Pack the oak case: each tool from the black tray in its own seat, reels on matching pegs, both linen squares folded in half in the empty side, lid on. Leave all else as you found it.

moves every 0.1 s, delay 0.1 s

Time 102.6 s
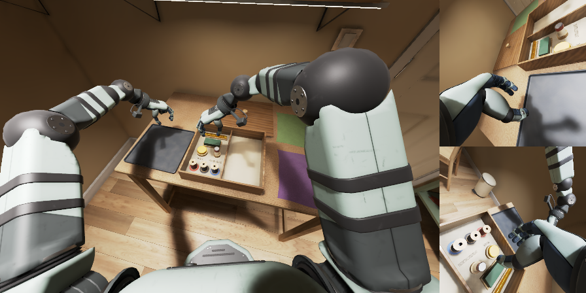C551 R490600344500600499400500498041t513513604i518566606m503566605r490566602e535525291 L437613380501600500419501441040t513487605i520434606m505435605r492466555e419549296 E497551

R475512496500482500500
R475513495500482500500
R475513495500481501500
R474513495500481501500
R476512496500483500500
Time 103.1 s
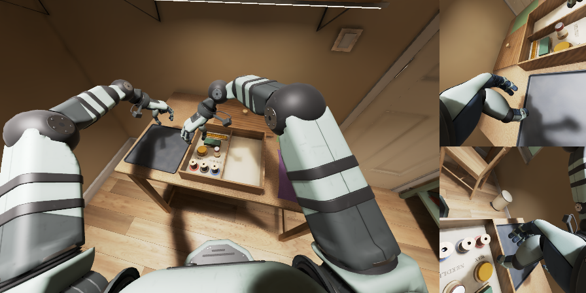C551 R475608341500600499408499460041t513513604i518566606m503566605r490566602e531546303 L437613380501600500419501441040t513487605i520434606m505435605r492466555e420549296 E497551

R480511496500485500500
R485508497500488500500
R493504497500493500500
hold
hold
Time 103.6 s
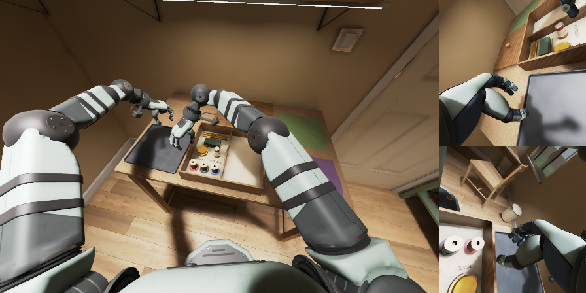C551 R466612340500600499419499441041t513513604i518566606m503566605r490566602e528562306 L437613380501600500419501441040t513487605i520434606m505435605r492466555e420549296 E497551

hold
hold
hold
R502499496 L502499498
hold
hold
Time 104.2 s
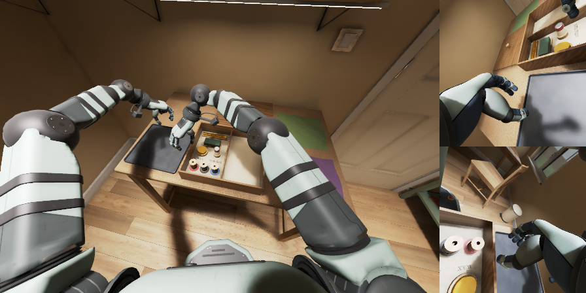C551 R466612340500600499419499441041t513513604i518566606m503566605r490566602e528561306 L437613380501600500419501441040t513487605i520434606m505435605r492466555e420549296 E497551

hold
hold
B502500497
B506499488
B511497477
B516495467
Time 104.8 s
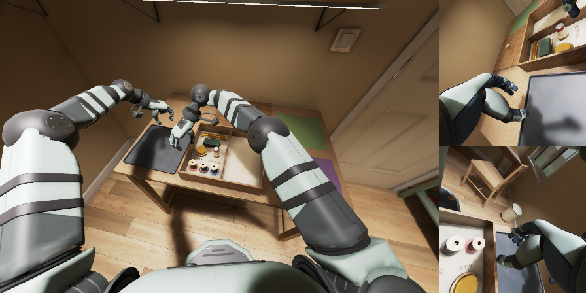C551 R466612340500600499419500441041t513513604i518566606m503566605r490566602e529561307 L437612380501600500419501441040t513487605i520434606m505435605r492466555e420549297 E497551

L503500500 B521494457
B525493447
B529492439
B533490432
B535489427
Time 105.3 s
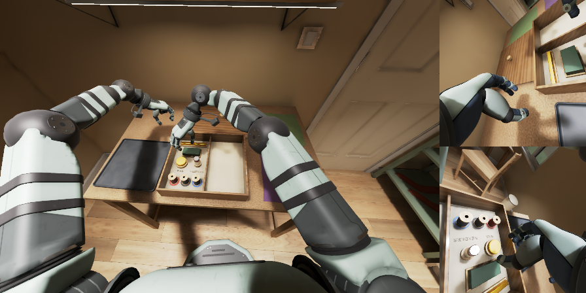C551 R466612340500600499419500441041t513513604i518566606m503566605r490566602e532561308 L438613380501600500419501441040t513487605i520434606m505435605r492466555e423549300 E497551

B537489423
B539488418
B539488418
B538487419
B538488420
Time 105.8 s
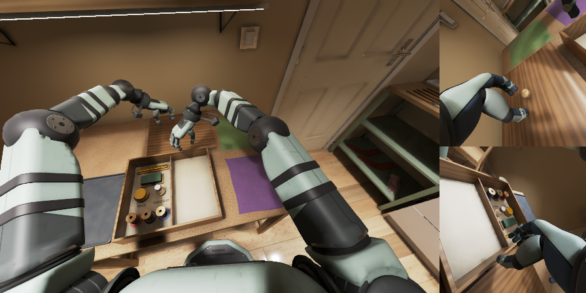C551 R466613340500600499419499441041t513513604i518566606m503566605r490566602e529561306 L438613380501600500419501441040t513487605i520434606m505435605r492466555e420549295 E497551

B536489423
B534490429
B532490433
B528492442
B523493451
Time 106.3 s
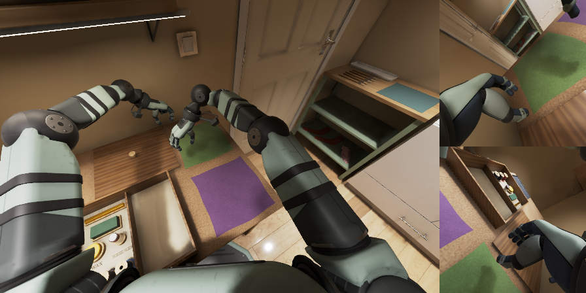C551 R466612340500600499419499441041t513513604i518566606m503566605r490566602e528561306 L437613379501600500419501441040t513487605i520434606m505435605r492466555e420549295 E497551

B520494459
B514496469
B509498480
B504499491
hold
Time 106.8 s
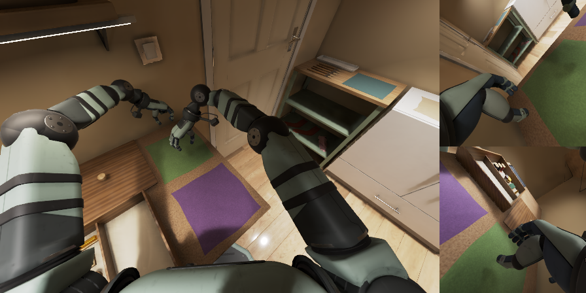C551 R466612339500600499419499441041t513513604i518566606m503566605r490566602e528561305 L437613379501600500419501441040t513487605i520434606m505435605r492466555e419548295 E497551

hold
hold
hold
hold
hold
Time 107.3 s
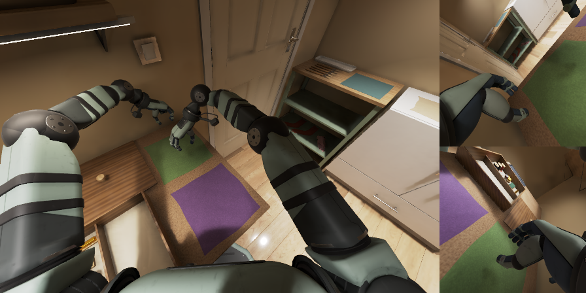C551 R466612340500600499419500441041t513513604i518566606m503566605r490566602e528561306 L437613380501600500419501441040t513487605i520434606m505435605r492466555e420549296 E497551

hold
E501500
E515503
E542507
E577513
E608518
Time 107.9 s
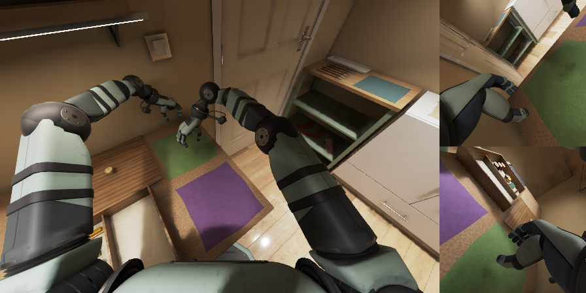C553 R481612344500600499412499453041t513513604i518566606m503566605r490566602e538561302 L458612387501600500412501452040t513487605i520434606m505435605r492466555e429548306 E505552

E629522
E635522
E624521
E599516
E563511
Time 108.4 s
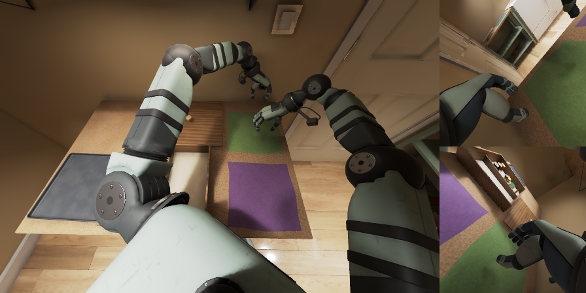C558 R548610336499600499401499511041t513513604i518566606m503566605r490566602e572559270 L554610385501600499401501510040t513487605i520434606m505435605r492466555e484547335 E539558

hold
hold
hold
hold
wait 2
R497509499 L495508499
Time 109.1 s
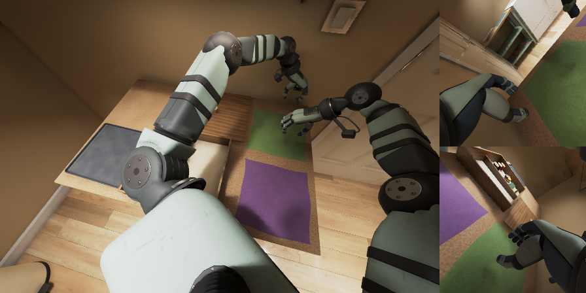C560 R564610328499600499404499527041t513513604i518566606m503566605r490566602e577558258 L577610375501600499404501526040t513487605i520434606m505435605r492466555e501546337 E548560

R494520500 L491519500
R494533500500499500500 L492532501
R496540500 L495539500500499500500
R498535499 L497534499
R499525497501500499500 L499524498
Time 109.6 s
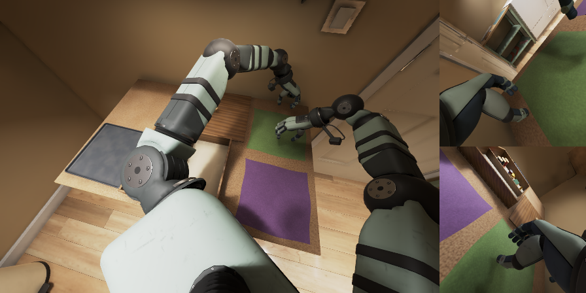C560 R562624329499600499403499526041t513513604i518566606m503566605r490566602e575567260 L575624376500600499403501525040t513487605i520434606m505435605r492466555e501553339 E548560

R500512497 L499511498
R499503497
L499499498
R499499497
hold
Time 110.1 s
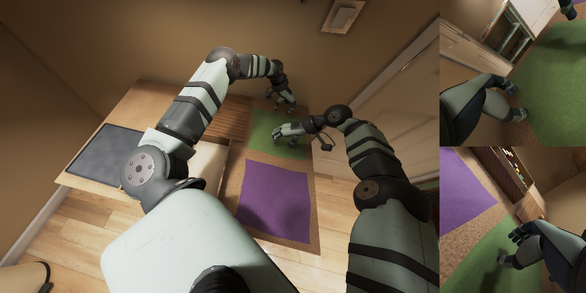C560 R562629329500600500403500526041t513513604i518566606m503566605r490566602e575569260 L574629376501600499403501525040t513487605i520434606m505435605r492466555e501555339 E548560

hold
hold
R497508494500499500500 L498507495501500500500
R496516490 L497515492
R496520490 L497519492
R498516493 L498516495
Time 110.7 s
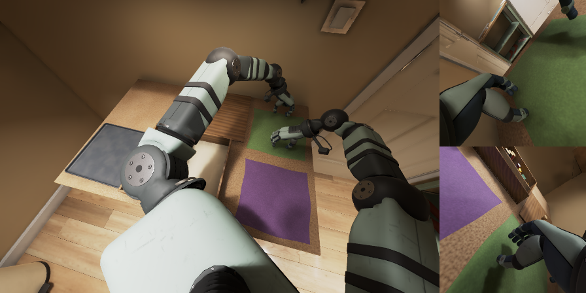C560 R561633327500600500403500525041t513513604i518566606m503566605r490566602e574569261 L574633374500600500403500525040t513487605i520434606m505435605r492466555e501555339 E548560

R499510496 L499510497
R499503497
hold
L499498498
hold
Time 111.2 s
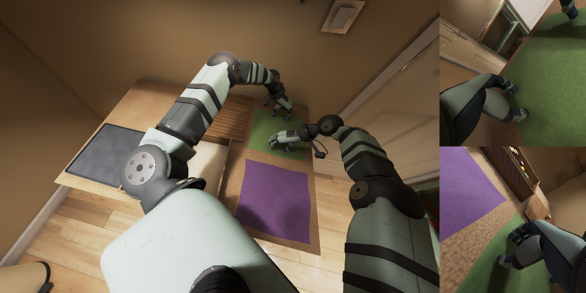C560 R561637326499600500403499525041t513513604i518566606m503566605r490566602e574570261 L573637374501600500403500525040t513487605i520434606m505435605r492466555e502557340 E548560

hold
L499500498
R499502498 L499502498
R499503498 L500503498
R500503497 L500503499
R500503497 L500502498
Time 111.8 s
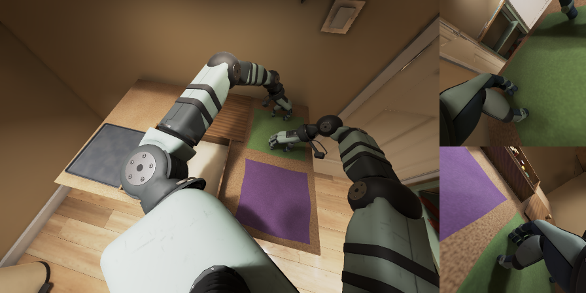C560 R561638326499600500403500525041t513513604i518566606m503566605r490566602e574571261 L573638374501600500403500525040t513487605i520434606m505435605r492466555e502558340 E548560

R499503497 L499502498
R499502498 L499503498
hold
Rt500501500 Lt500499500
hold
Li500500499
Rt500504500i500496500m500497500r500496500 Lt500496500i500504500m500503501
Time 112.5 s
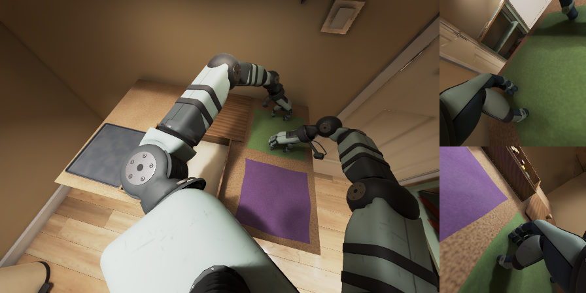C560 R561639327499600500403499525040t513512604i518565605m503565605r490566602e574572261 L574638374501600500403501525040t513487605i520435605m505435605r492466555e502559340 E548560

Rt500505500i500495500m500495500r500495500 Lt500495500i500505500m500504501
R499502498t500505500r500495500 Lm500504500
Rt500505500i500495500m500495500r500495500 Lt500495500i500505500m500505500
Ri500494500m500495500r500495500 Lt500495500i500506500m500505500
Rt500505500m500495500r500495500 Lm500505500
Rt500505500i500493500m500495500r500495500 Lt500495500i500506500m500505500
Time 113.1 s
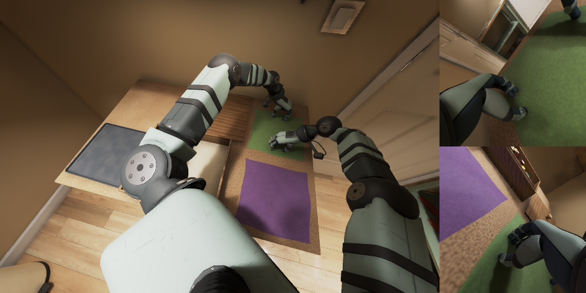C560 R561639327499600500403499525032t513516605i518563606m503559605r490559602e574572261 L574638374501600500403501525032t513484605i520439606m505440605r492466555e502559340 E548560

Rt500505500i500498499m500495500r500495500 Lt500495500i500507500m500505500
Rt500505500m500495500r500495500 L498503499t500494500i500508500m500505500
Rt500505500m500495500r500495500 Lt500494500i500503499m500505500
Rt500505500m500495500r500495500 Lt500495500m500505500
R499502498t500504500i500501500m500495500r500494500 Lt500494500m500505500
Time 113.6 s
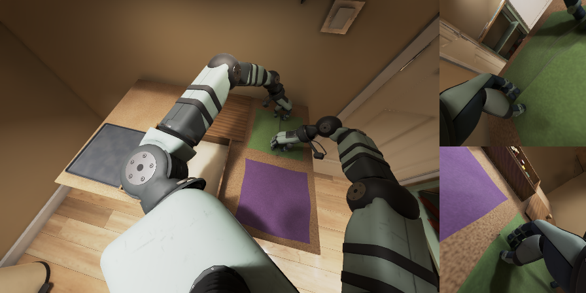C560 R561639327500600500403500525020t513523605i518561605m503551605r490551602e574572261 L574638374501600500403501525018t513476605i521443606m505448605r492466555e502559340 E548560

Rt500505500m500495500r500494500 Lt500494500m500505500
R499502498t500506500m500495500r500494500 Lt500495500m500506500
Rt500507499m500494499r500494500 Lt500494500m500506500
Rt500509499m500494499r500494500 Lt500493499m500506499
Rt500504499m500495500 L500503498t500497499m500506499
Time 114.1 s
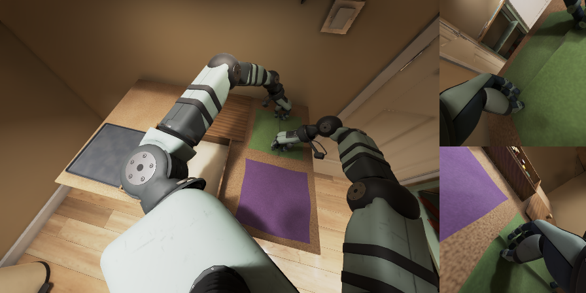C560 R562639327500600500403500525016t513524606i518561605m503544605r490543603e574572261 L574638374501600500403500525010t513472605i520444605m505455606r492466555e502559340 E548560

Rm500496500 Lt500495499m500502500
Rt501510497i500497500m500499499r500507499 L500502498t501489496i499504499m500502498
Rt501516495i500493499m500498498 L500502498t501482494i499507498m499504497r500500498
Rt502521493i500490499m500498498r500506500 Lt502479492i499508498m499507496
Ri500492498 L500502498t502482493r500500497
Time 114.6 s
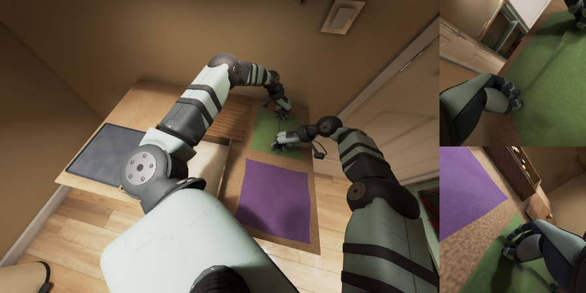C560 R561639327500600500403500525006t513532604i518560605m503540605r489544602e574572261 L573638374500600500403500525002t513468604i520447604m505458605r492466555e502558340 E548560

Ri500494499m501496498
Ri500496499m501495498r500499500 Lr500500498
Rt500509496 Lm500507496r500500498
Lr500500498
Rr500499500 Lr500500498
Rt500510496m501494497 Lr500500498
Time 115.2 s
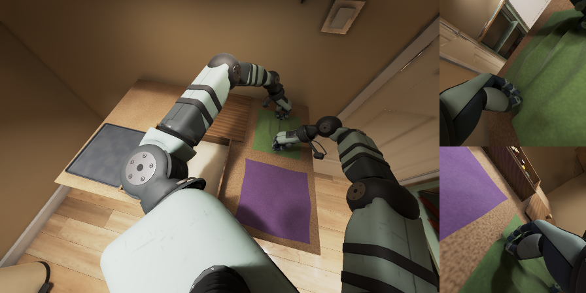C560 R561639327499600500403499525000t515539602i518552604m503541605r489545602e574572261 L574638374501600500403501525000t516462603i519450604m505459604r492466550e502559340 E548560

R499500497 L499500498
L499499498r500499498
R499499497 L499498498
R500497497i499497499 L499497498
R500496498m500493497 L499495498r499499499
R499493498 L499492498
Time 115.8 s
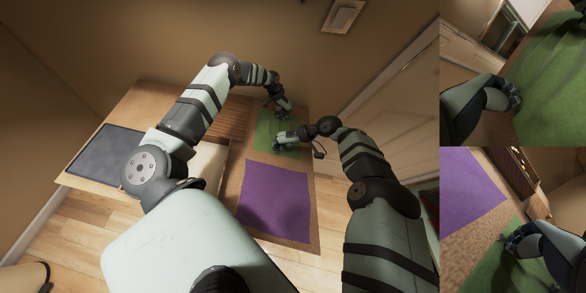C560 R561638326499600500403499525000t515539602i518552604m504541605r489544602e574571261 L573638373500600500403500525000t516461603i520449604m505459604r492465547e502558340 E548560

R499490498 L499490498i499504499
R499488498r500499500 L499488498r500499500
R499487497 L499487498
R499488497 L500488498
Rt499509496
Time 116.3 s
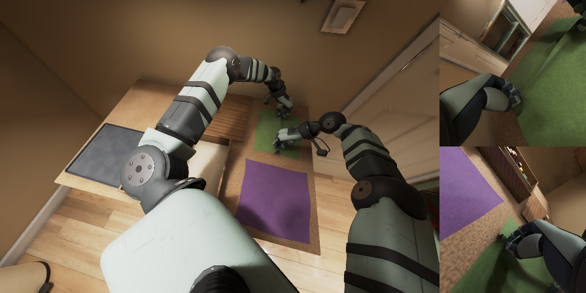C560 R561634327500600500403500525000t515540602i517553604m504540605r489544602e574568261 L573633373501600500403500525000t517461603i519449604m505460604r491464547e501554339 E548560

hold
hold
hold
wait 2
R499497497 L499497498
R499487497 L499488499
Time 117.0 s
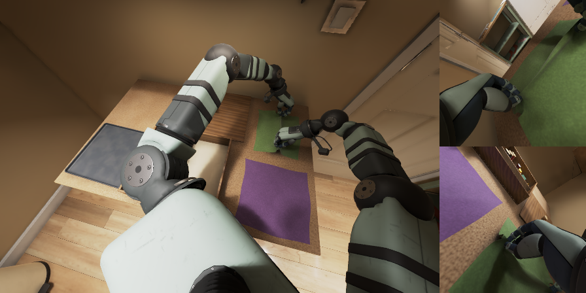C560 R561632327500600500403500525000t515540602i517553604m504540605r489543602e574567261 L573632373501600500403500525000t517461603i519449604m505460604r491464547e501553339 E548560

R499475497 L499476499
R499461497 L499461498
R498451497 L499451498
R498446497501500501500 L500447498
R499449496 L500449498
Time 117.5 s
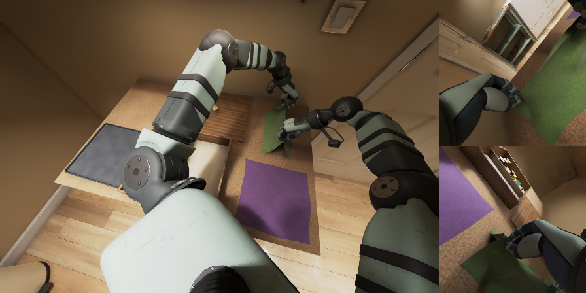C560 R561617327500600500403500525000t515540602i517553604m504540605r489543602e575558259 L573617373501600500403501525000t517461603i519449604m505460604r491464547e498544337 E548560

R500458497 L500458499
R500470497 L500471499
R499485497 L499485499
hold
hold
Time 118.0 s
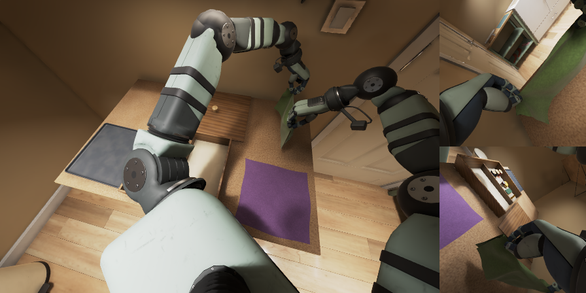C560 R561599327499600501403499525000t515540602i517553604m504540605r489543602e576551257 L573599373501600500403501526000t517461603i519449604m505460604r491464547e496537335 E548560

L500500498
hold
hold
hold
B499500501
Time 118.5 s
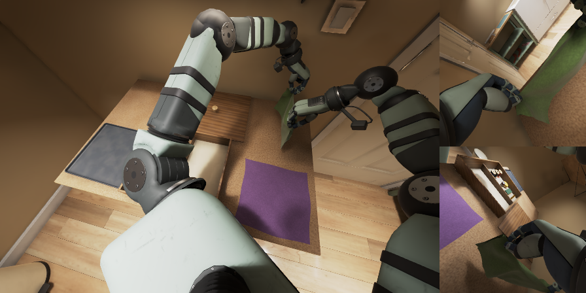C560 R561599327499600500403499525000t515540602i517553604m504540605r489543602e576551257 L573599373501600500403501526000t517461603i519449605m505460604r491464547e496537335 E548560

B491498510
B476495525
B461491540
Rt499509496 B454489548
B454488548
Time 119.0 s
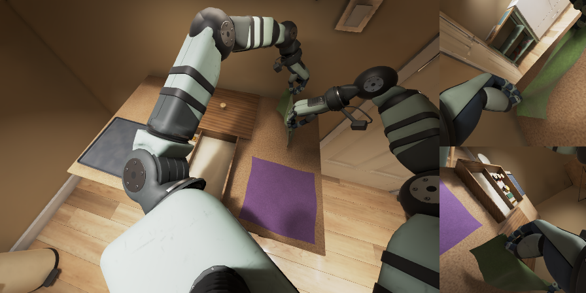C560 R560599326499600500403499525000t515540602i517553604m504540605r489543602e574550255 L572600372500600500403500525000t517461603i519449605m505460604r491464547e493536332 E548560

R501501497500500500500 B462491539
B476494524
L505503502500500501500
hold
hold
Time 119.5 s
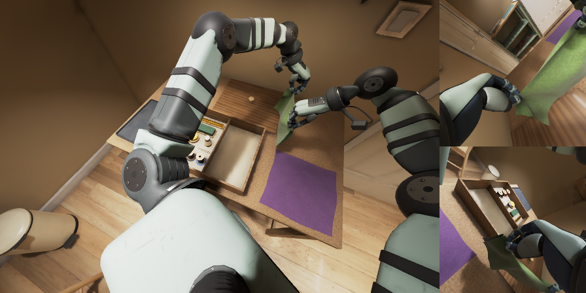C560 R562599327499600501403499525000t515540602i517553604m504540605r489543602e578552258 L574599374501600500403501526000t517461603i519449605m505460604r491464547e498538336 E548560

L498498499
hold
hold
hold
hold
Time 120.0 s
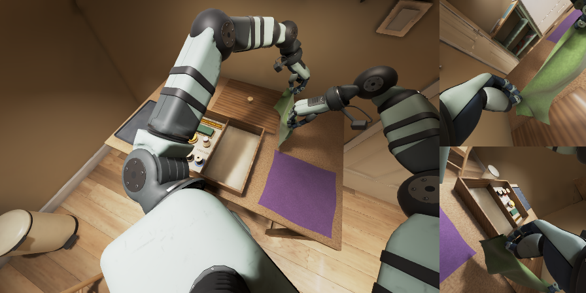C560 R561599327499600500403499525000t515540602i517553604m504540605r489543602e576551257 L573599373501600500403500525000t517461603i519449605m505460604r491464547e496536335 E548560

hold
hold
hold
hold
hold
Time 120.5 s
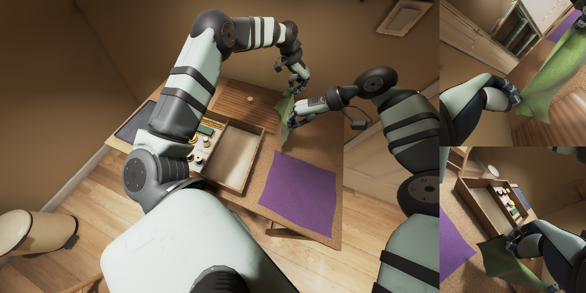C560 R561599327499600500403499525000t515540602i517553604m504540605r489543602e576551257 L573599373500600500403500526000t517461603i519449605m505460604r491464547e496537334 E548560

hold
hold
hold
hold
Re501496498
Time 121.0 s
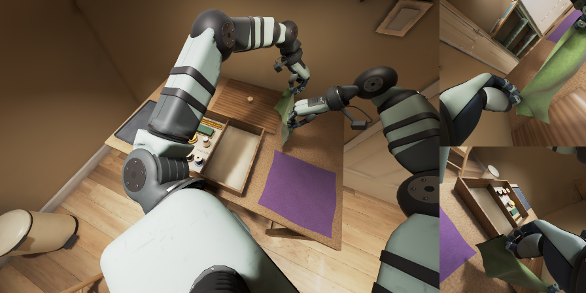C560 R561599327499600500403499525000t515540602i517553604m504540605r489543602e576551257 L573599373500600500403500526000t517461603i519449605m505460604r491464547e496537334 E548560

Re502488495
Re502485493
Re502486493
Re503489493
Re503492494
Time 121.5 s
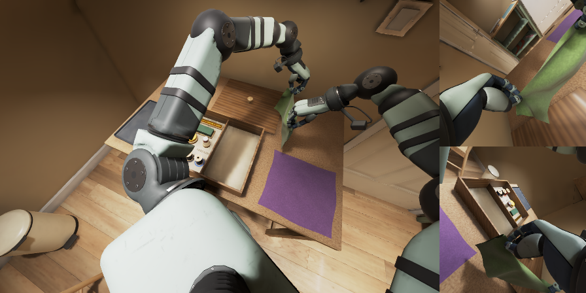C560 R561599327499600500403499525000t515540602i517553604m504540605r489543602e576544254 L573599373500600500403500526000t517461603i519449605m505460604r491464547e496537334 E548560

R499499498e503494495
Re503496496
R499499497
Re503500499
R500499498500500500500
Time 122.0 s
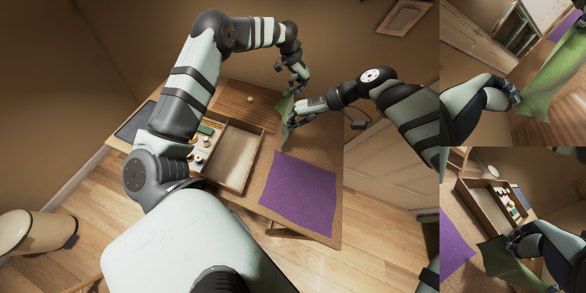C560 R561599327499600500403499525000t515540602i517553604m504540605r489543602e578540251 L573599373500600500403500526000t517461603i519449605m505460604r491464547e496537334 E548560

R499499497
hold
hold
Re500507505
R499499496500500501500 L499499497
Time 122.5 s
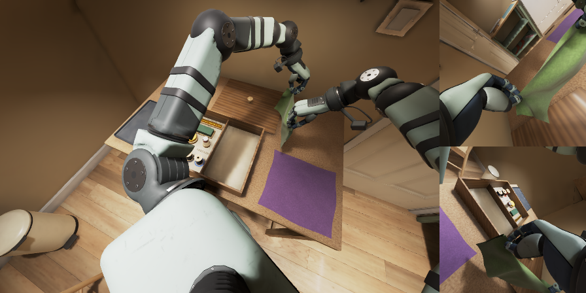C560 R561599327499600500403499525000t515540602i517553604m504540605r489543602e578539250 L573599373500600500403500526000t517461603i519449605m505460604r491464547e496537334 E548560

R493501487499502501500e505490490 L496500488500502500500
R486501477500504500500e520494481 L491501476500503500500
R478501465500505499500 L485501463500505500500
R471503451499506498500t499509496m500494497 L482503456500507500500
R469502445499506497500i500495499 L482504452500507500500
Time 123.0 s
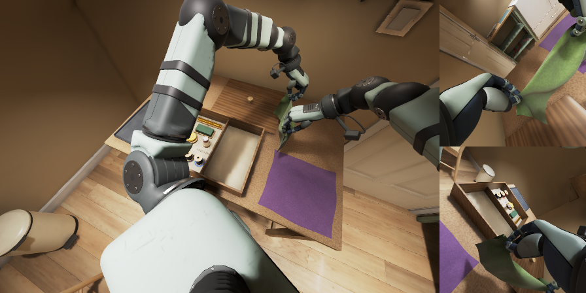C560 R555600319497600500405497531000t516541602i517553604m504539605r489543602e583537244 L569600362500600500405500531000t517460602i519449605m505460604r491464547e493530331 E548560

R471503451500507498500 L482504451500507500500
R470505457500507500500r500499500 L482504453500507500500
R470506459500507500500t499509496 L482505455500507500500
R468507461499507500500 L480506457500508500500
R467509466499507500500e506502491 L477507463500508500500
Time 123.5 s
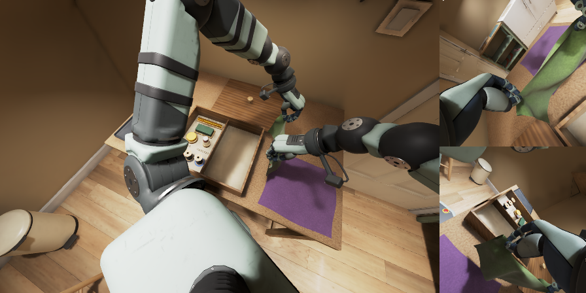C560 R539603295500600501410500543000t515541602i517553604m502538605r489543602e595535227 L560603338501600500410501543000t517460602i519448605m505461604r491464547e486517323 E548560

R466512482e500505508 L473511479
R466516497500502500500 L470516496
R467519509 L469519508
R468520513 L468519513
R468520513 L468519513
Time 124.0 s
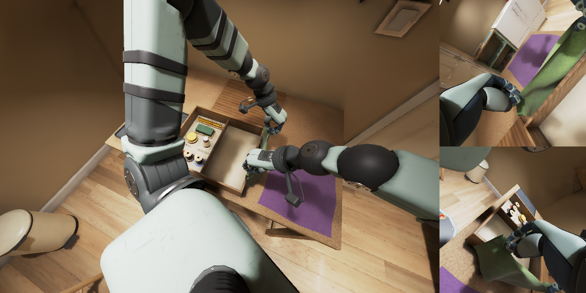C560 R521612291500600500413500548000t515541602i517553604m502538605r489543602e591538236 L544612334501600500412501548000t517460602i519448605m505461604r491464547e478515323 E548560

R469519512 L470519512
R473519511 L473518510
R477519510 L477518509
R479519508e486517521 L479518508
R479519508 L480519507
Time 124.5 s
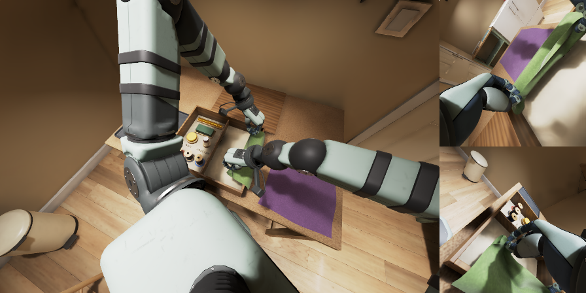C560 R508621297500600500412500548000t515541602i517553604m502538605r489543602e584542248 L531621339501600500412501548000t517460602i519448605m505461604r491464547e474518327 E548560

R480517508 L481517507
R481516507e486517516 L481515507
R483512506e489517513 L483511506
R485510505 L485509505
R487508505 L486508505
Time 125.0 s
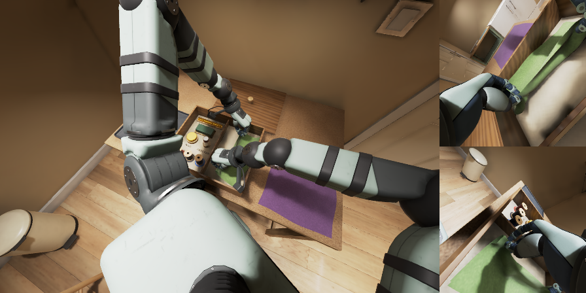C560 R498629301500600500412500548000t515541602i517553604m502538605r489543602e576550257 L521629343501600500412500548000t517460602i519448605m505461604r491464547e471523332 E548560

R488507504 L487507504
R492504502 L492503502
R497501500 L497500500500500500500
L500499499
hold
